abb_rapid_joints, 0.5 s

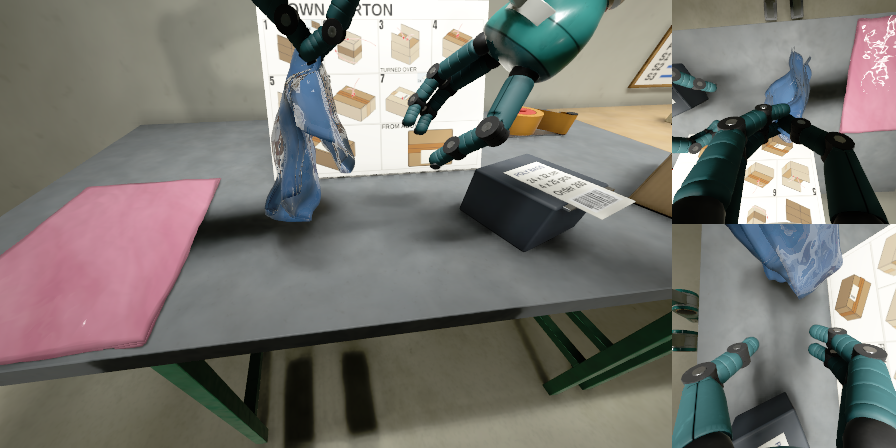R joints 66 75 -58 116 95 -52 48, 453 -154 134, 18 53 -83, 98 0 21, 55, tips 0 -37 145, 12 36 147, -12 36 147. L joints 99 31 -63 90 92 -100 -17, 440 -18 221, 0 0 -100, 12 99 0, 0, tips 0 2 140, 12 -1 143, -12 -6 145. Torso joints 473. Base. Head -7 40. Camera 192 -10 234, 76 -9 -65, -12 -99 0
T_ROB_R: MoveAbsJ [65.6,74.6,-58.1,115.6,95.4,-52.4,47.7], vmax, fine, tool0;
T_ROB_R: g_MoveTo 55.3;
T_ROB_R: Set_thumb [0.0,-36.8,145.2];
T_ROB_R: Set_index [11.5,35.7,146.5];
T_ROB_R: Set_middle [-11.5,35.5,146.7];
T_ROB_L: MoveAbsJ [98.6,30.8,-62.7,90.3,91.6,-100.0,-16.6], vmax, fine, tool0;
T_ROB_L: g_MoveTo 0.0;
T_ROB_L: Set_thumb [0.0,2.0,140.3];
T_ROB_L: Set_index [11.5,-1.5,143.3];
T_ROB_L: Set_middle [-11.5,-6.1,145.2];
Set_torso [473.3];
Set_base [0.0,0.0,0.0];
Set_head [-7.1,40.4];

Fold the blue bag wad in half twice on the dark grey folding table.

T_ROB_R: MoveAbsJ [65.7,74.5,-58.2,115.5,95.3,-52.4,47.9], vmax, fine, tool0;
T_ROB_R: g_MoveTo 55.4;
T_ROB_R: Set_thumb [0.0,-36.4,145.5];
T_ROB_R: Set_index [11.5,35.8,146.5];
T_ROB_R: Set_middle [-11.5,35.7,146.6];
T_ROB_L: MoveAbsJ [97.6,33.3,-62.3,89.9,91.4,-100.2,-19.7], vmax, fine, tool0;
T_ROB_L: Set_thumb [0.0,-11.5,132.2];
T_ROB_L: Set_index [11.5,10.3,137.1];
T_ROB_L: Set_middle [-11.5,10.9,136.2];
Set_head [-7.0,40.3];
